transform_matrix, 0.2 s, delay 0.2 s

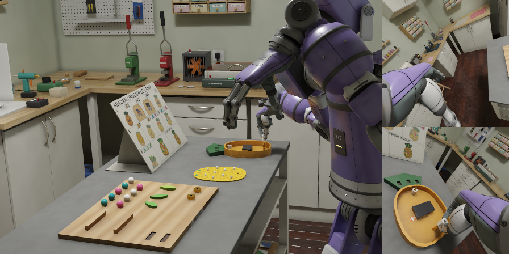R -108 -699 934, 0 0 -100, -3 -100 0, 2, tips 16 35 124, 16 60 125, 7 44 63, -10 42 56. L 427 234 1281, 0 0 -100, -100 0 0, 96, tips 15 12 123, 21 -106 124, 4 -106 125, -13 -107 122. Base. Camera 954 1235 1569, -35 -90 -26, -93 37 -4
right matrix: 1.000 -0.026 0.001 -0.108 -0.026 -1.000 0.000 -0.699 0.001 0.000 -1.000 0.934; gripper: 0.002; thumb: 0.016 0.035 0.124; index: 0.016 0.060 0.125; middle: 0.007 0.044 0.063; ring: -0.010 0.042 0.056
left matrix: 0.001 -1.000 0.004 0.427 -1.000 -0.001 0.003 0.234 -0.003 -0.004 -1.000 1.281; gripper: 0.096; thumb: 0.015 0.012 0.123; index: 0.021 -0.106 0.124; middle: 0.004 -0.106 0.125; ring: -0.013 -0.107 0.122
base: 0.000 0.000 0.000

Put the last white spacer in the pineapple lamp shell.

right matrix: 1.000 -0.025 -0.001 -0.106 -0.025 -1.000 -0.001 -0.700 -0.001 0.001 -1.000 0.932; gripper: 0.001; thumb: 0.018 0.047 0.121; index: 0.018 0.048 0.122; ring: -0.010 0.043 0.056
